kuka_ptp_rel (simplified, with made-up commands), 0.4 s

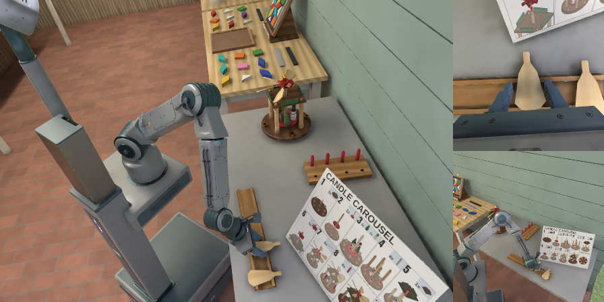R joints 68 51 -39 114 95 51 -133, 70 -526 25, 37 -34 -87, -67 -74 0, 55. Torso joints 485. Base. Camera -387 -927 1027, 51 53 -67, 62 -77 -14

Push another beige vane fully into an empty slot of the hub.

PTP_REL {A1 0.03, A2 0.12, A3 0.09, A4 -0.02, A5 0.18, A6 -0.02, A7 -0.12}
GRIP(15.3)
